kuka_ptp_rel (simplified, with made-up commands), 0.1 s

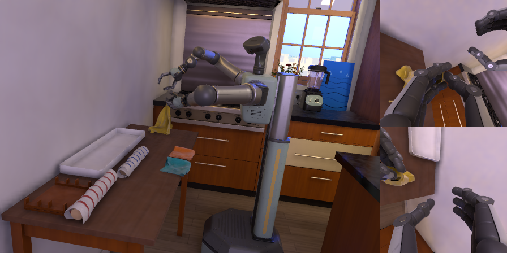R joints 120 31 -94 109 -74 -16 156, 641 -66 320, 72 15 -68, 66 15 74, 36, tips 0 -28 145, 23 26 147, 0 26 147, -23 26 147. L joints 93 50 -108 130 2 -38 -132, 576 -7 227, 73 -65 -23, -32 -62 72, 0, tips 0 9 145, 23 5 144, 0 -8 149, -23 2 144. Torso joints 685. Base. Camera 232 1675 545, 11 -96 -27, -99 -14 8

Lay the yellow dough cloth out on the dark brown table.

R: PTP_REL {A1 0.98, A2 0.93, A3 -0.88, A4 0.30, A5 1.31, A6 1.31, A7 -1.69}
R: GRIP(36.7)
L: PTP_REL {A1 0.95, A2 -0.03, A3 0.42, A4 -0.10, A5 -2.44, A6 0.59, A7 3.39}
